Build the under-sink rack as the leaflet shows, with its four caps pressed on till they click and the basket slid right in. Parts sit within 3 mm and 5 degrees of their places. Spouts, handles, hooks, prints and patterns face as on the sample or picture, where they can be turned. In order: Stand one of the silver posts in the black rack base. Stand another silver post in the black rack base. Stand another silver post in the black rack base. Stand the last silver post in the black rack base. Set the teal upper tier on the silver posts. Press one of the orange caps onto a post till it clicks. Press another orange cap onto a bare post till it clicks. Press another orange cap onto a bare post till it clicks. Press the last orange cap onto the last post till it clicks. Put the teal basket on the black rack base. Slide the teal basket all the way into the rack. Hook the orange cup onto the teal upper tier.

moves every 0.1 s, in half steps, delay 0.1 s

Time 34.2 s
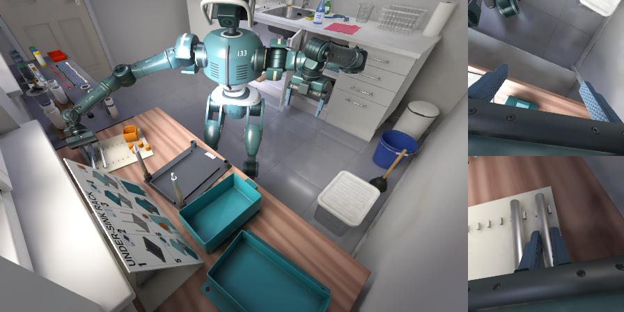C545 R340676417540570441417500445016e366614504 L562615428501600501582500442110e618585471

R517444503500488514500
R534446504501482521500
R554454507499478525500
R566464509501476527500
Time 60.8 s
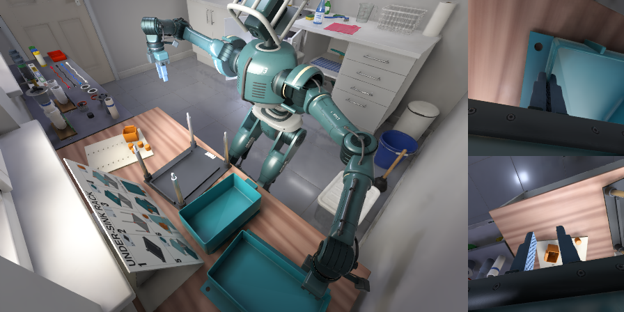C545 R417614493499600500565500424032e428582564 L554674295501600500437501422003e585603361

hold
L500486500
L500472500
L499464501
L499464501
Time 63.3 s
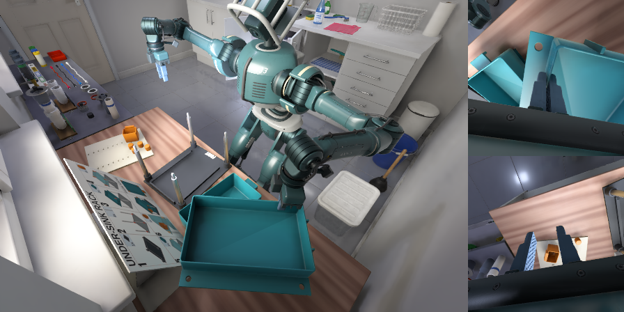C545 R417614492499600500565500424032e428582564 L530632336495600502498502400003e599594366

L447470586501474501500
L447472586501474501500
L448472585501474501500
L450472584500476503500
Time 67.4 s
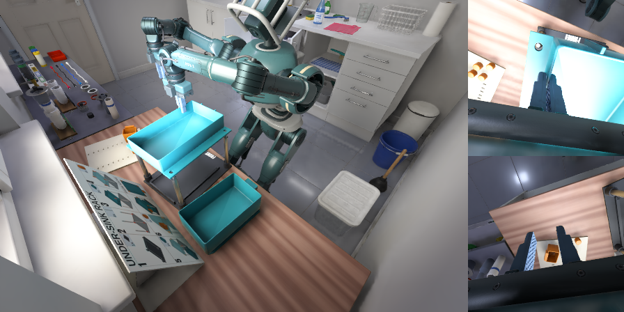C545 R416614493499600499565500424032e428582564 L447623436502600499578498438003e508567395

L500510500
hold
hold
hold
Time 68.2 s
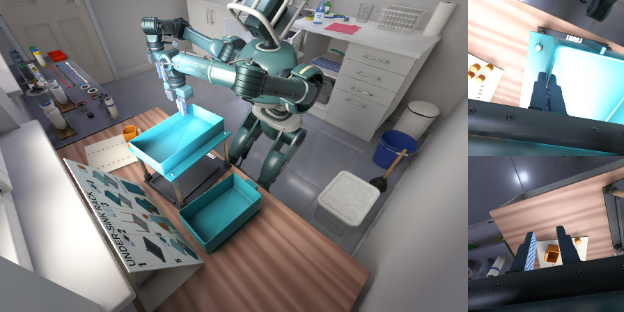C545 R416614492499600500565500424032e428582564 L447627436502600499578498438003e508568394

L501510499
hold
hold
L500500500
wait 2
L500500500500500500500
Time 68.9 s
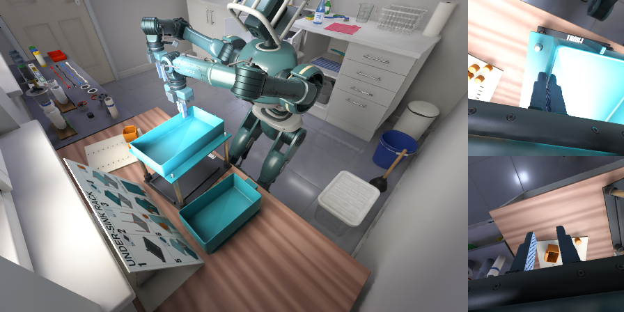C545 R416614493499600499565500424032e428582564 L447629436502600499578498438003e508569394

L500500500500500500530
hold
hold
hold
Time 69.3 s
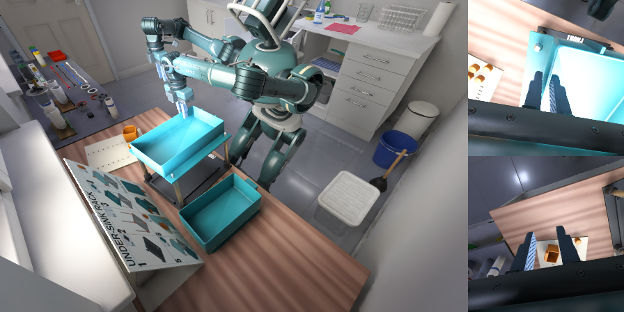C545 R416614493499600499565500424032e428582564 L447629436501600499578498438022e508569394

hold
hold
hold
hold
R486510485500506500510 L500480500
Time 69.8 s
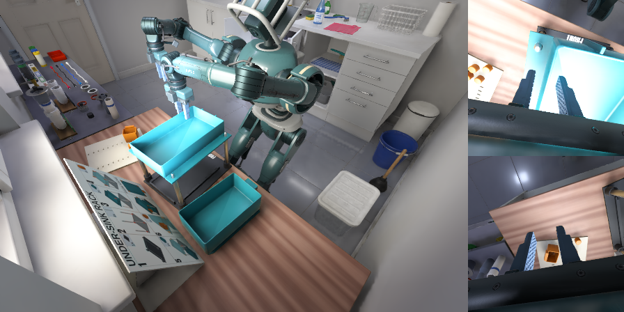C545 R416614493499600499565500424032e428582564 L447629436502600499578498438033e508569394

R474522470500516500500 L500460500501500499500
R460534455499524499500 L506444494
R451542445499530499500 L515440486499498499500
R444546438499534499500 L535442467
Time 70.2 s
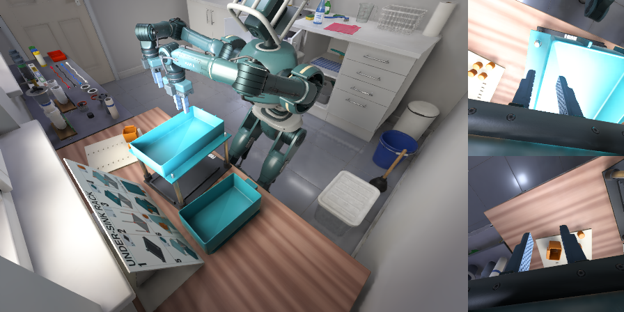C545 R408621483500600499551499414042e424581556 L449618435502600499579498438033e510565394

R441548435499534499500e476490437 L555454448497498500500e555470459
R441550435500536500500e478492433 L568470435496500498500e566476448
R441550435500536500500e479498429 L573486434e571490444
R440550433499536501500 L574498433499504499500e574502441
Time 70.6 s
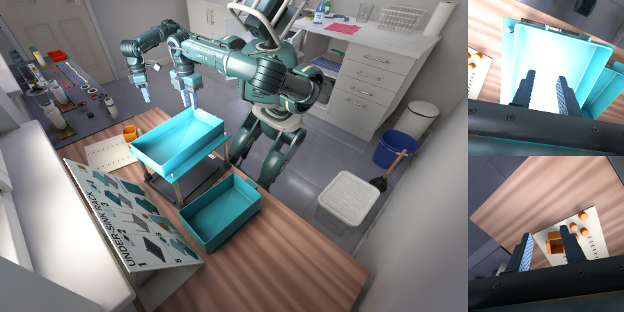C545 R398630471501600499530499405042e420579545 L460611424503600497579496439033e520561387

R441550432499536501500 L575504431499508499500e575510443
R445554433499536501500 L574508433499512499500e576516447
R447558438500534500500 L574512433500516497500e581520451
R449564441501534501500 L573514431500518497500
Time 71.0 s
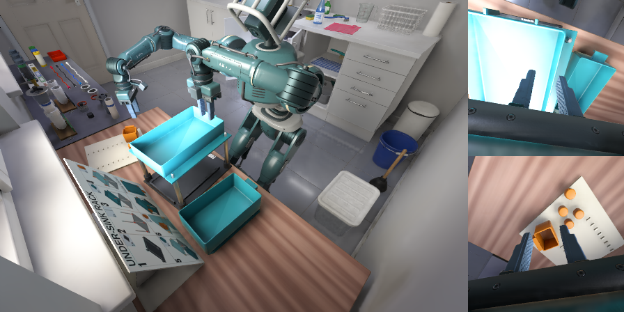C545 R384643455502600498501498400042e416583523 L479612408503600496573495432033e541564371

R455568444500536503500 L573514431501520499500
R462572451500534503500 L573512434501522499500
R467572462500532503500 L574512433500524500500
R479562475501526501500 L573512431500526500500e591532483
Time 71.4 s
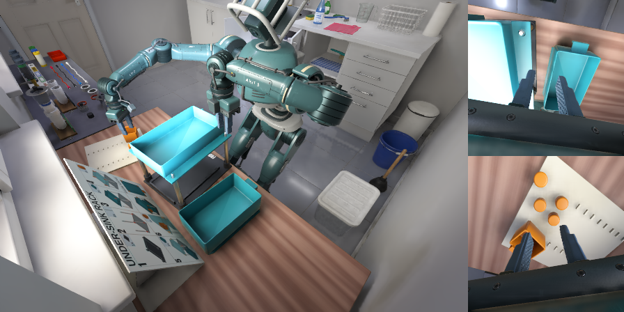C545 R376656445501600499479499402042e416589510 L493615395503600497563496422033e556569365

R489546486501520501500 L573510431501528499500
R494526494 L571504433501528499500
L571502433503528500500
L570500437504528499500
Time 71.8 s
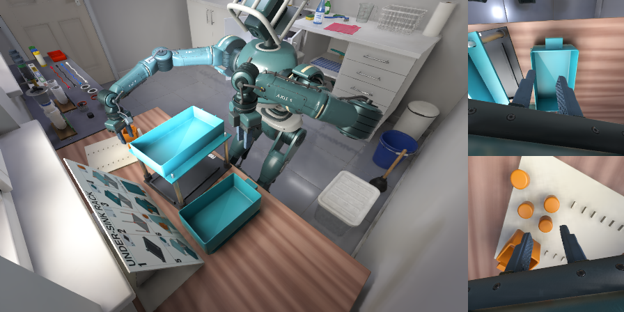C545 R374665442500600500467500405042e417596502 L508616380502600498546497411033e576578362

L567500440504526499500
L552498450501522499500
L538498464500516500500
L519500482500508500500
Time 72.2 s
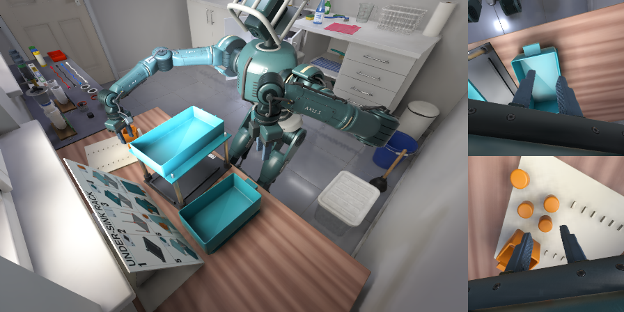C545 R374665442500600499468500405042e417596502 L521616369502600500529500404033e590585364

L506500494
hold
hold
L500500500
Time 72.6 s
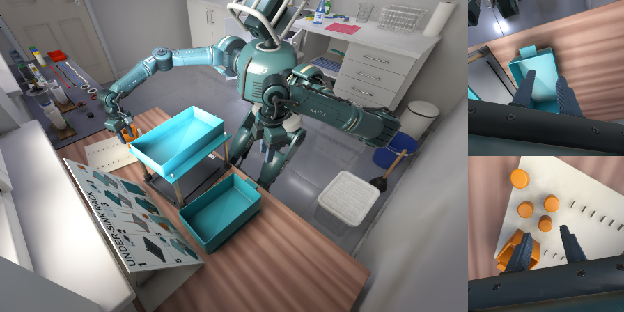C545 R374665442500600499468500405042e417596503 L523616367502600500527500404033e593586364

R500502500
R501518501500502500500
R501534501
R500542503
R500540500
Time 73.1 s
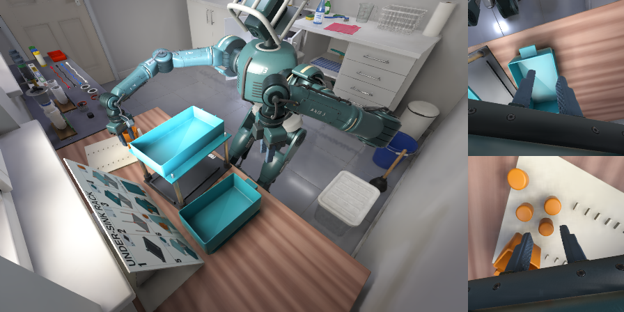C545 R374671442500600499467500406042e417599502 L523616367502600500527500404033e593586364

R500536500
R500528500
R500516500
hold
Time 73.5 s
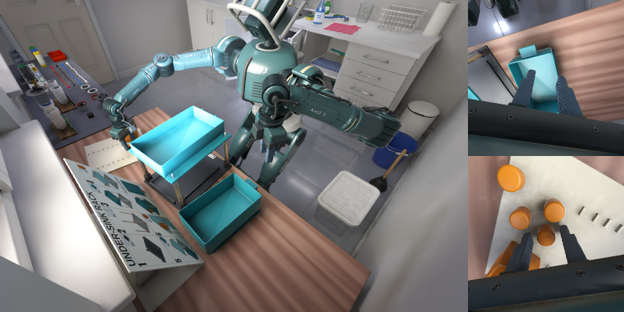C545 R374677442500600499467500406042e417602501 L523616367502600500527500404033e593586364

hold
R500498500499500501472
hold
R500500500
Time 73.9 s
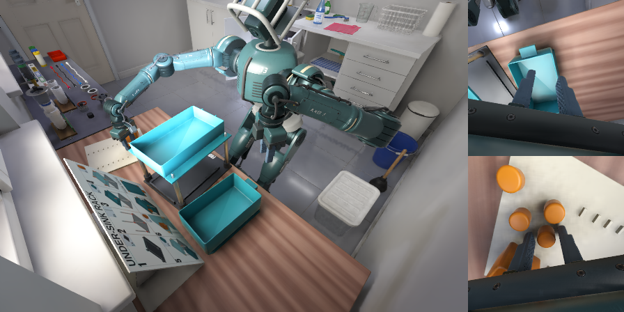C545 R374677442500600499467499406027e417602502 L523616367502600500527500404033e593586364

hold
hold
hold
R503478500501502499500
R506454500501504499500
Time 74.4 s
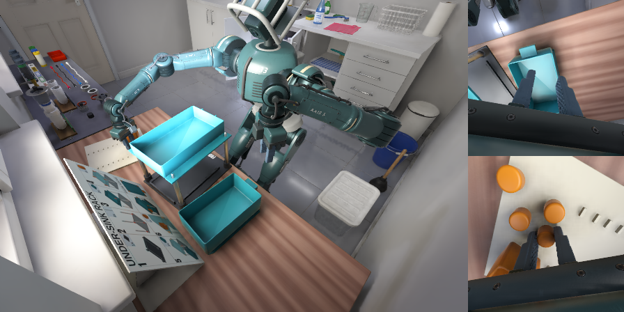C545 R374676442500600499466499406025e417602502 L523616367502600500527500404033e593586364

R520434498501506499500
R536424494503508497500
R553420492502508496500
R563422490502508496500e502442523
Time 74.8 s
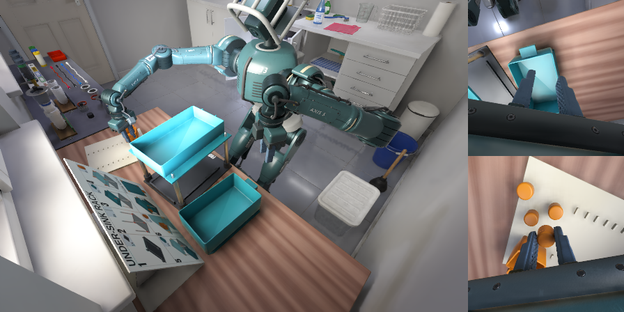C545 R382659441501600500461501408025e416592506 L523616367502600500527500404033e593586364

R570428489503508497500
R574430488503508497500
R577434488502506496500
R577434488500506497500
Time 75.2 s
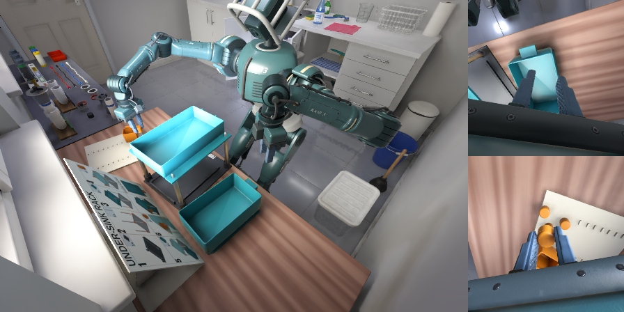C545 R395646440502600502457502410025e417583509 L523616367502600500527500404033e593586364

R575434486501506499500
R575434486501506499500
R577434485501506499500
R577436485501506499500
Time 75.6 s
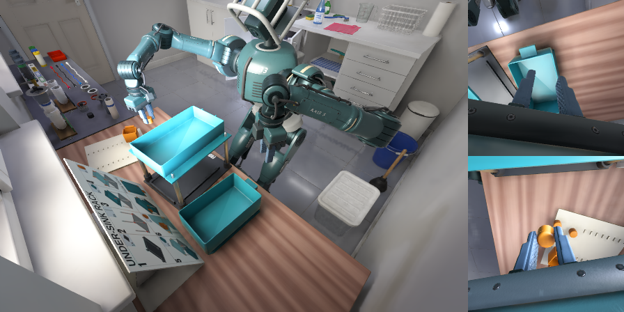C545 R414630437503600502452503412025e420573510 L523616367502600500527500404033e593586364

R578438484500504497500
R578440484500504497500e522458485
R581442481501504499500
R584448478500504500500
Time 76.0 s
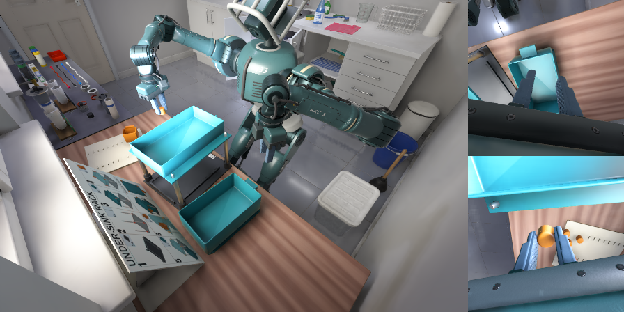C545 R431617434504600503449504414025e424564507 L523616367502600500527500404033e593586364

R586458474500504500500
R587464473500504500500
R591470469500504500500
R591476469499504501500e538470459
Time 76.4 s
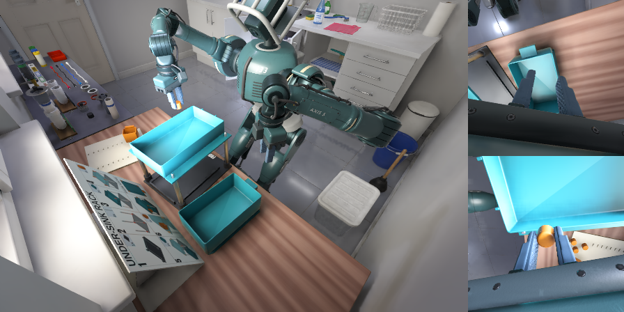C545 R448609429503600503447504415025e429559502 L523616367502600500527500404033e593586364

R593482467499504501500e542470457
R594484466499504501500
R593490464499504501500
R591500466499504501500
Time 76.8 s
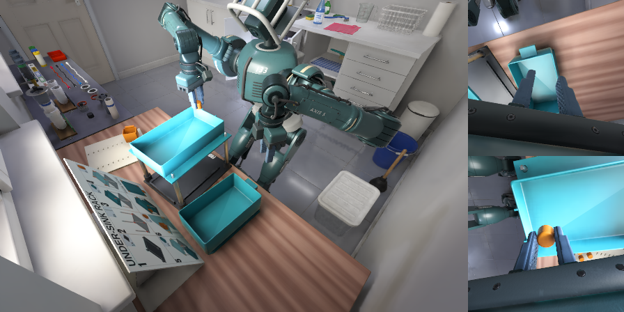C545 R469605422502600502444503417025e438553492 L523616367502600500527500404033e593586364

R590518467499504501500
R581538470499504501500
R560560476499504501500e529508461
R537574484499504501500e518512469
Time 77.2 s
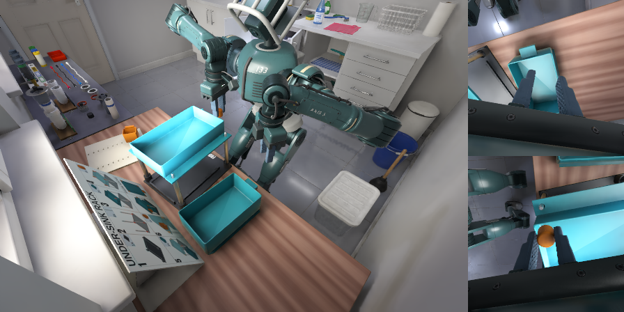C545 R488613415500600501441501419025e449552478 L523616367502600500527500404033e593586364

R519568493499504501500
R507550499
R501526499497502500500
R500510500
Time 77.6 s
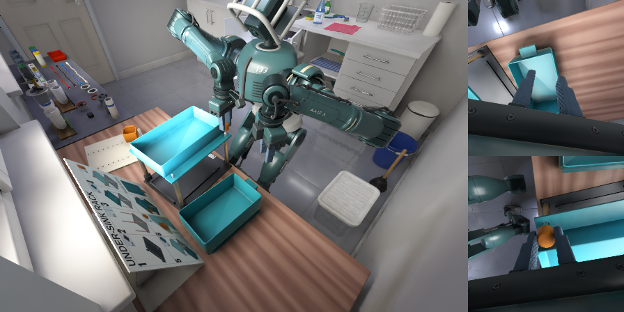C545 R491625414500600500439500420025e450555475 L523616367502600500527500404033e593586364

hold
hold
R497510503501498501500
R497522506
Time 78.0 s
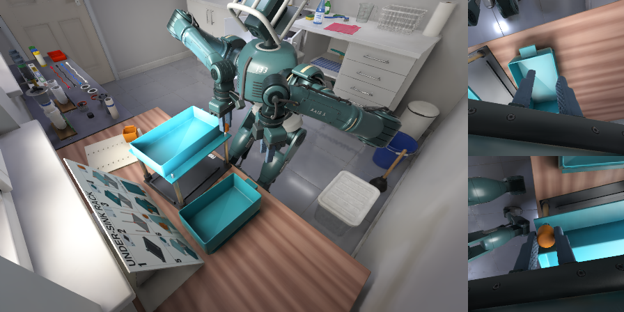C545 R491625414500600500439500421025e450555475 L523616367502600500527500404033e593586364

R498526504
R499522501
R500522500
R500524500
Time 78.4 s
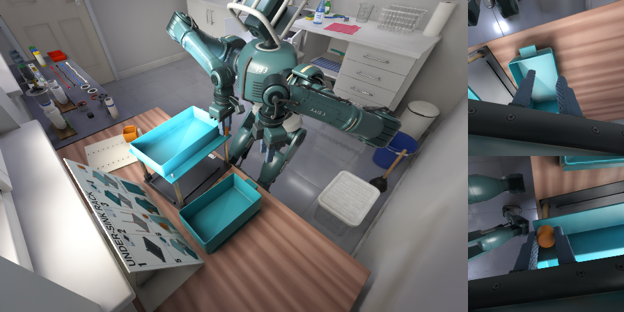C545 R490631415499600500440500420025e449557474 L523616367502600500527500404033e593586364

R499524501501500501500
R500522503
R500524503
hold
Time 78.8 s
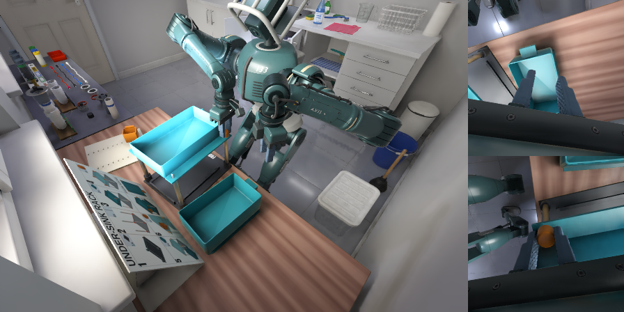C545 R491632415499600500440499420025e449558473 L523616367502600500527500404033e593586364

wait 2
R499512501
R499502501500500500500
R499500501
R499500501500500500517
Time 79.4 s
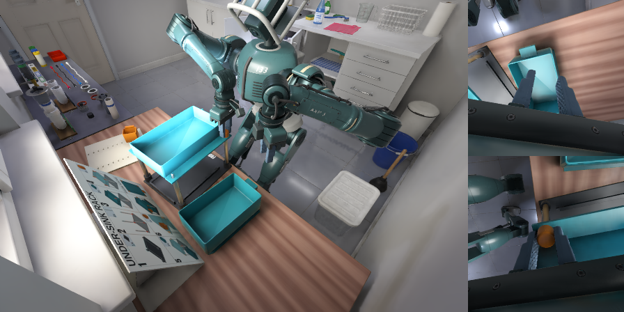C545 R491632415499600500440499420025e449558474 L523617367502600500527500404033e593586364

hold
hold
hold
hold
hold
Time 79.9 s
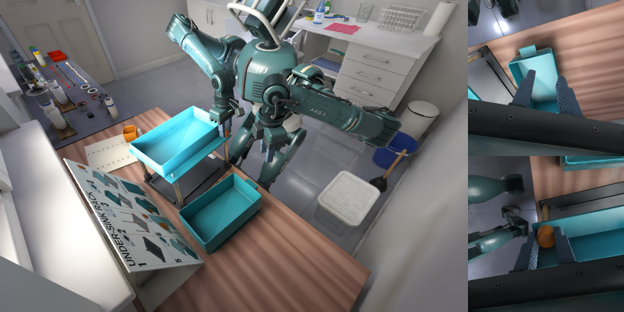C545 R490632415499600500440499420033e449558474 L523616367502600500527500404033e593586364

hold
hold
hold
hold
R500478500
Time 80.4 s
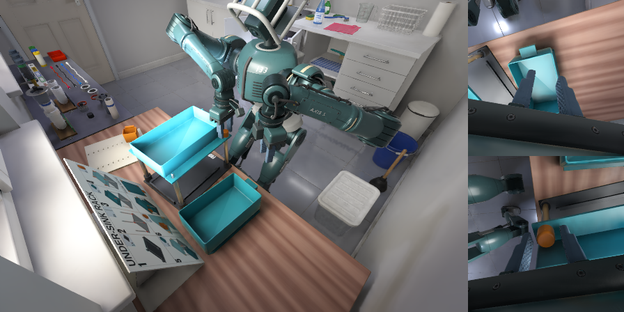C545 R490632415499600500440499420042e449558474 L523616367502600500527500404033e593586364

R500454500
R497436500500502500500
R491428503501504499500e506474521
R470424509502506496500e495474532
